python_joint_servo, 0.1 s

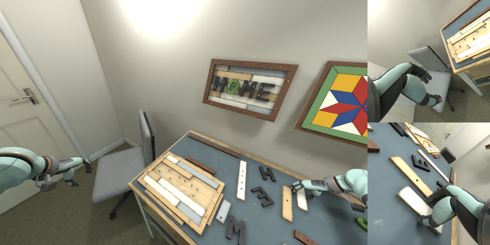R joints 26 60 -7 46 128 -94 -62, 442 -549 22, 1 2 -100, 56 83 2, 30, tips 12 17 104, 18 59 105, 4 60 106. L joints 5 72 11 126 91 -89 50, 411 367 206, 0 0 -100, -98 17 0, 42, tips 13 -12 105, 18 -67 105, 4 -67 105. Torso joints 272. Base. Head 0 27. Camera 135 -1 621, 84 0 -54, 0 -100 0
right.servo_j([0.451, 1.048, -0.131, 0.794, 2.234, -1.640, -1.088])
right.gripper.move(0.030)
right.move_thumb(0.012, 0.017, 0.104)
right.move_index(0.018, 0.059, 0.105)
right.move_middle(0.004, 0.060, 0.106)
left.servo_j([0.084, 1.252, 0.185, 2.205, 1.595, -1.548, 0.873])
left.gripper.move(0.042)
left.move_thumb(0.013, -0.012, 0.105)
left.move_index(0.018, -0.067, 0.105)
left.move_middle(0.004, -0.067, 0.105)
torso.move(0.272)
base.move(0.000, 0.000, 0.000)
head.move(-0.001, 0.475)

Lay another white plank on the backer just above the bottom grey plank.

right.servo_j([0.428, 1.086, -0.120, 0.867, 2.258, -1.653, -1.028])
right.gripper.move(0.015)
right.move_thumb(0.012, 0.031, 0.101)
right.move_index(0.017, 0.051, 0.104)
right.move_middle(0.004, 0.056, 0.104)
left.servo_j([0.083, 1.252, 0.186, 2.206, 1.595, -1.548, 0.873])
left.move_middle(0.004, -0.066, 0.105)
head.move(-0.001, 0.476)
